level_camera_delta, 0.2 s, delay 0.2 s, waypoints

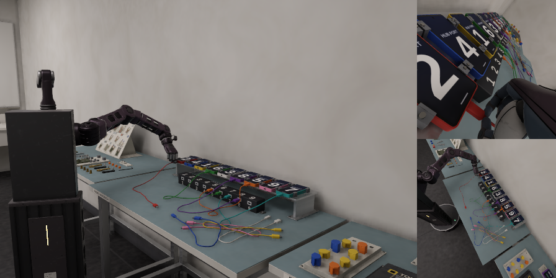R -199 477 1953, -2 100 -2, 58 0 -82, 0, tips 12 32 90, 16 44 92, 6 38 53, -9 35 47, -18 35 42. Base. Camera 569, 0 17 99, 100 -1 0

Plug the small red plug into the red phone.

R497494491499499501508t503492501i499511499m500498507r500498508l501498507 B500500500
